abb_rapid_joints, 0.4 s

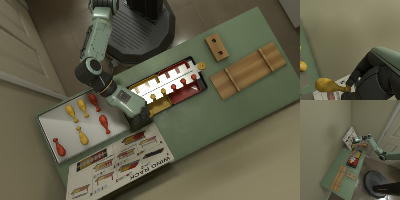R joints -30 24 98 47 -74 -66, 552 468 1051, 31 45 -84, -17 89 42, 5, tips 19 40 148, 21 73 150, 8 54 77, -13 51 68. Torso joints 695. Base. Camera 564 535 2028, -9 -8 -99, -56 83 -1
MoveAbsJ [-30.0,23.8,97.8,47.1,-74.4,-66.1], vmax, fine, tool0;
g_MoveTo 4.5;
Set_thumb [19.3,39.7,148.5];
Set_index [21.0,73.1,150.0];
Set_middle [8.1,53.6,76.7];
Set_ring [-13.4,50.9,67.8];
Set_torso [694.6];
Set_base [0.0,0.0,0.0];

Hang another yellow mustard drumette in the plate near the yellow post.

MoveAbsJ [-31.0,30.2,88.5,52.4,-88.7,-93.9], vmax, fine, tool0;
g_MoveTo 0.0;
Set_thumb [21.4,57.9,142.9];
Set_index [23.9,55.3,144.1];
Set_middle [8.1,53.6,76.6];
Set_ring [-13.3,50.9,67.7];
